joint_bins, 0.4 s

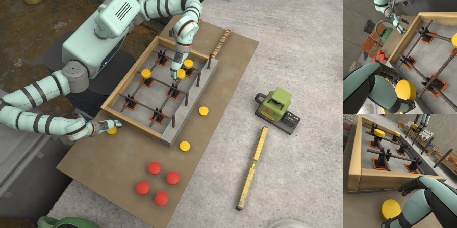R joints 117 137 -91 135 153 -66 -11, 390 -320 242, -19 19 -96, 71 70 0, 65, tips 13 1 104, 18 79 105, 3 78 105. L joints 130 51 -63 91 138 -95 8, 564 -5 371, 15 15 -98, 1 99 15, 39, tips 13 -11 104, 17 -63 105, 3 -63 105. Torso joints 31. Base. Camera 843 -592 1217, -22 41 -88, 88 48 0

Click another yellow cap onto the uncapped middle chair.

128 128 128 128 128 128 128 207 128 128 128 128 128 128 128 128 128 112 125 120 159 95 151 145 77 128 128 128 128 128 128 128 128 128 128 128 128 128
